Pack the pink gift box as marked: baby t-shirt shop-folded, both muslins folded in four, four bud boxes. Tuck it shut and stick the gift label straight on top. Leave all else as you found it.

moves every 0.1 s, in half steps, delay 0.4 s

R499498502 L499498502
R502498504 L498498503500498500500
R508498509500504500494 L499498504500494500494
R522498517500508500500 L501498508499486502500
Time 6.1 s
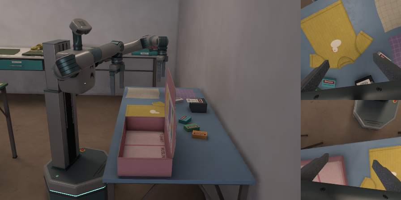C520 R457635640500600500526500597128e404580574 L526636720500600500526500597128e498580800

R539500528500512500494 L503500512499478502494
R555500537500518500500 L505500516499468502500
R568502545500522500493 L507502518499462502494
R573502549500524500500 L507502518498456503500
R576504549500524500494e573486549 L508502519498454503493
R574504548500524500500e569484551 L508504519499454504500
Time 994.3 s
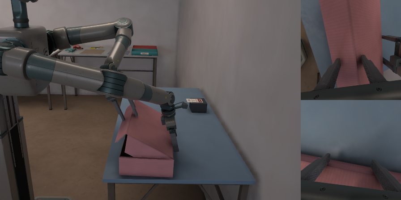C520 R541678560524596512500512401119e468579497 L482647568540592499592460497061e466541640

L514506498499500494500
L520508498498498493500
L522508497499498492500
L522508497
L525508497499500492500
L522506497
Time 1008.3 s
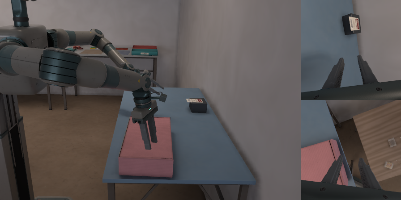C520 R509643492520598498455507411045e442549433 L527648684585553501553415500040e409565721

Re502508504 Le502506501
hold
R498498499500500500497e499518502 Le499512502
R498496499e499520502 L498496499e497516500
Re497524500 L498496499e495520504
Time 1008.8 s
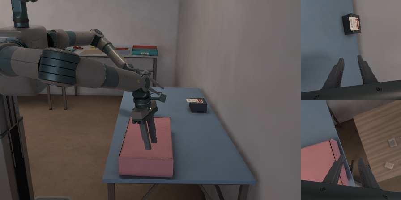C520 R509643492520598498455508411042e441549433 L527647684585553501553415500040e409565722

Re497524500 Le495520504
Re497526500 Le495520504
Re497528500 Le493522502
Re497528500 Le493524502
Re496528502 Le493522502
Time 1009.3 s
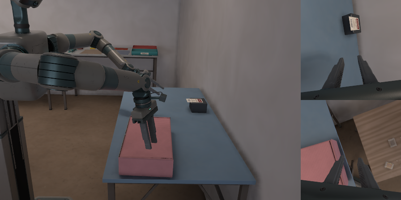C520 R509643492520598498455508411039e440552433 L527647684585553501553415500040e407568722

Re496528502 Le493524502
Re496530502 Le493526502
Re498530503 Le493526502
Re498528503 Le494526501
Re498528503 Le494526501
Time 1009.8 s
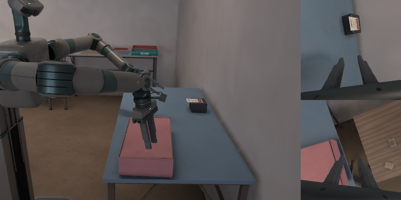C520 R509643492520598498455508411039e439557432 L527647684585553501553415500040e405572723

Re498528503 Le494526501
Re499528504 Le496524499
Re498528506 Le496524499
Re498530506 Le496526499
Re498532506 Le496530499
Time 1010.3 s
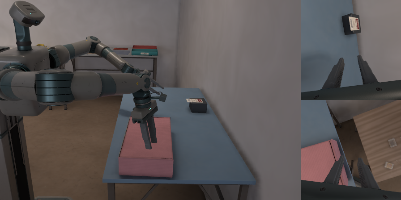C520 R509643492520598498455508411039e438563432 L527647684585553501553415500040e402577724

Re498532506 Le496530499
Re498530506 L498498499e496530499
Re498530506 Le496528499
R497500498e499530507 Le497528498
Re499528507 Le497526498
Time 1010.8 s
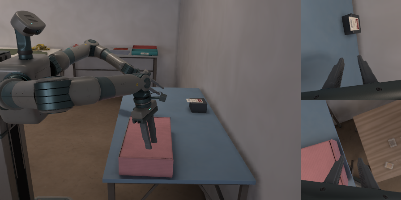C520 R509643492520598498455508411039e436569432 L527647684585553501553415500040e400583725

Re499524507 Le500522497
Re501520506 Le500516497
Re502514507 L498498499e502512497
R498500499 Le501510498
hold
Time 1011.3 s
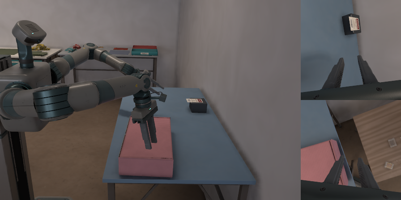C520 R509643492520598498455508411039e435574433 L527647684585553501553415500040e398589725

hold
hold
hold
L502502504
L509506512500500497500e503520502
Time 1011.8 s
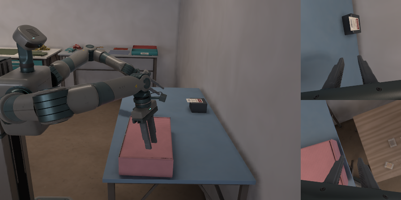C520 R509643492520598498455508411039e435577433 L527647684585553501553415500040e397592725

L519514528501500493500e505536504
L531520542500500490500e506550505
L541528555501498486500
L549532564501498483500
L557536567500498480500
L561536565500498480500
L563538562500498480500
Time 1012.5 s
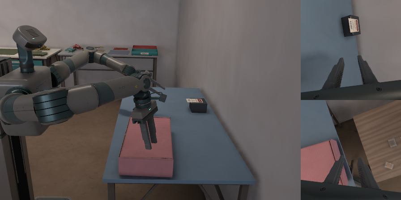C520 R509643492520598498455508411039e435578433 L530650687586551501551414500040e397597725

L564540557500498480500
L567540554500500480500
L569540551500500480497
L572540548500500480500
L573542544501500483500
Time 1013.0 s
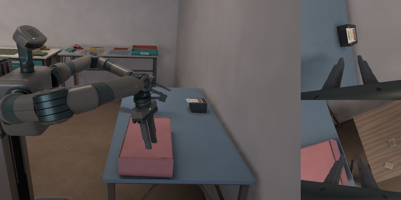C520 R509643492520598498455508411039e435578433 L542657701592540502540408501040e402606725

L568540540501498483500
L560534534499498484500
L544526524500498487500
L529518518
hold
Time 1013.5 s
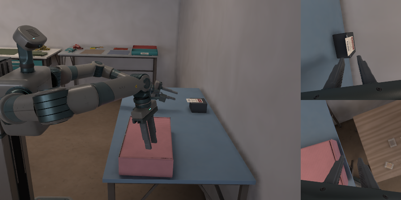C520 R509643492520598498455508411039e434578433 L557666711596527501527404500037e411622720

L506502502
hold
hold
hold
L501496498500500497500
